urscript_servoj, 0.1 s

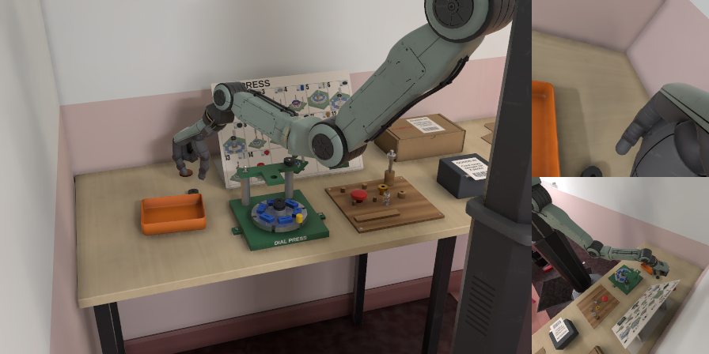R joints -13 34 65 11 -63 -18, 782 211 856, 0 0 -100, 87 49 0, 21, tips 19 28 149, 20 84 150, 8 52 89, -13 48 80. Torso joints 678. Base. Camera -532 768 1588, 76 -45 -47, -52 -85 -1
servoj([-0.2253, 0.5916, 1.1396, 0.1852, -1.0991, -0.3179])
rq_move(207)
set_thumb([0.019, 0.028, 0.149])
set_index([0.020, 0.084, 0.150])
set_middle([0.008, 0.052, 0.089])
set_ring([-0.013, 0.048, 0.080])
set_torso([0.678])
set_base([0.000, 0.000, 0.0000])

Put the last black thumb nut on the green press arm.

servoj([-0.2253, 0.5916, 1.1273, 0.1864, -1.0871, -0.3205])
rq_move(206)
set_thumb([0.019, 0.027, 0.149])
set_index([0.019, 0.085, 0.150])
set_middle([0.008, 0.053, 0.090])
set_base([0.000, 0.000, 0.0003])
